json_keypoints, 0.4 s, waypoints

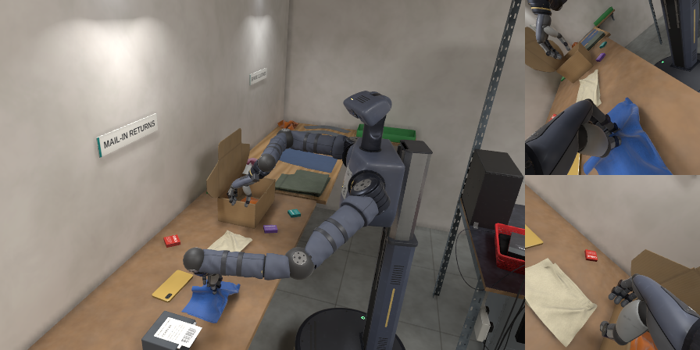R 546 -30 973, 2 0 -100, 99 -13 2, 40, tips 15 19 124, 21 75 125, 4 74 125, -12 75 121, -27 76 110. L 562 355 843, 0 -2 -100, 19 98 -2, 0, tips 15 -37 125, 22 -51 126, 3 -52 126, -13 -47 122, -28 -49 109. Base. Camera 305 1367 1742, 10 -91 -41, -99 -12 3
{"right": {"points": [544.1, -29.0, 1093.4, 516.6, -25.5, 972.9, 576.1, -33.5, 974.0], "thumb": [14.9, 19.3, 124.1], "index": [20.7, 74.6, 125.2], "middle": [4.1, 74.3, 125.4], "ring": [-12.4, 75.0, 121.5], "little": [-27.3, 76.3, 109.6]}, "left": {"points": [562.3, 357.5, 962.8, 564.2, 365.3, 842.7, 560.4, 345.6, 843.0], "thumb": [14.8, -37.1, 125.0], "index": [21.5, -51.2, 125.9], "middle": [2.8, -51.8, 125.8], "ring": [-12.8, -46.9, 121.5], "little": [-27.9, -49.3, 109.0]}, "base": [0.0, 0.0, 0.000]}

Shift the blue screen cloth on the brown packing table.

{"right": {"points": [544.3, -28.8, 1093.0, 516.6, -25.3, 972.5, 576.4, -33.3, 973.6], "thumb": [15.0, 19.8, 124.3], "middle": [4.1, 74.3, 125.3], "ring": [-12.4, 75.1, 121.5], "little": [-27.2, 76.5, 109.6]}, "left": {"points": [564.0, 365.4, 1024.9, 565.7, 373.1, 904.8, 561.9, 353.4, 905.1], "thumb": [18.8, -70.6, 109.2], "index": [18.8, -31.2, 116.9], "middle": [4.8, -42.5, 121.0], "ring": [-12.8, -46.7, 121.5], "little": [-27.9, -49.2, 109.0]}}
